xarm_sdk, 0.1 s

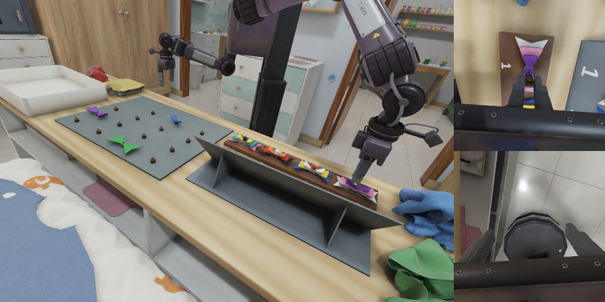R 441 -110 806, 0 0 -100, -26 -96 0, 110. L -206 705 848, 0 0 -100, 59 81 0, 13. Base. Camera 184 1130 1157, -9 -84 -53, -99 3 12
right.set_servo_cartesian([440.7, -109.7, 805.7, 179.9, 0.1, -15.2])
right.set_gripper_position(850)
left.set_servo_cartesian([-205.6, 705.3, 847.6, 180.0, 0.1, 144.1])
left.set_gripper_position(101)
base.move(0.0, 0.0, 0.0)

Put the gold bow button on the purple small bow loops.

right.set_servo_cartesian([440.8, -109.8, 805.6, 179.9, 0.1, -15.2])
left.set_servo_cartesian([-215.7, 711.3, 846.8, 180.0, -0.3, 144.1])
left.set_gripper_position(56)
base.move(0.0, -0.3, 0.0)
